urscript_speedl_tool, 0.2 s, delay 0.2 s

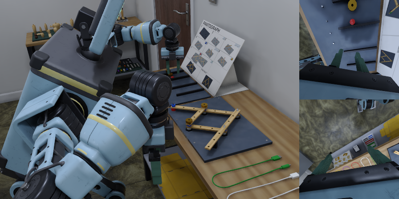R -21 513 613, 0 100 0, 3 0 100, 110. L 71 654 1486, 0 100 0, 100 0 -8, 38. Base. Camera 744, -4 48 88, 100 8 0

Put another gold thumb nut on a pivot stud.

speedl(in_tool([0.000, 0.000, 0.000, 0.00, 0.00, 0.00]), a=5) # right
rq_move(0) # right
speedl(in_tool([0.227, -0.004, 0.011, -0.03, 0.02, -0.69]), a=5) # left
rq_move(167) # left
set_base([0.000, 0.000, 0.00])
